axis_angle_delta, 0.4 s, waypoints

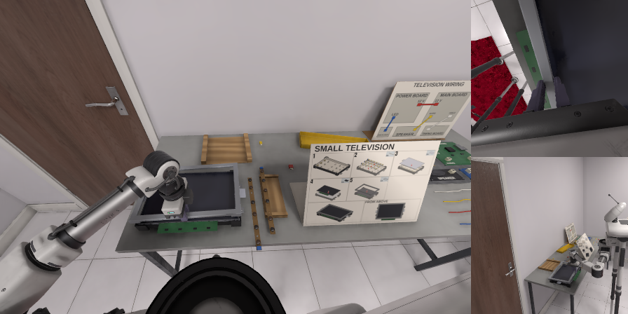R 548 75 84, -6 -4 -100, 98 -21 -5, 19. Base. Camera 248 -20 625, 68 -18 -72, -25 -97 0

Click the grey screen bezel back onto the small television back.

position: -0.1 -0.4 -0.7; rotation: 0.31 -0.46 -0.83 1.2; gripper: 0.0
base: 0.0 0.0 0.0
